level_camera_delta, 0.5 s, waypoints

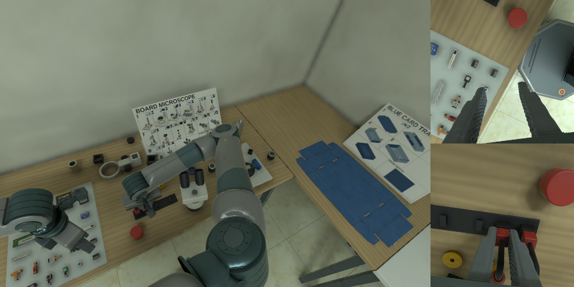R -221 866 359, -8 98 15, -89 0 -46, 19. L -346 707 171, 0 100 0, 89 0 -45, 50. Base. Camera 909, 6 77 64, 100 -8 0

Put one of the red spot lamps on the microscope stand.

R506388505500493500482 L501500501500500500478 B500500500
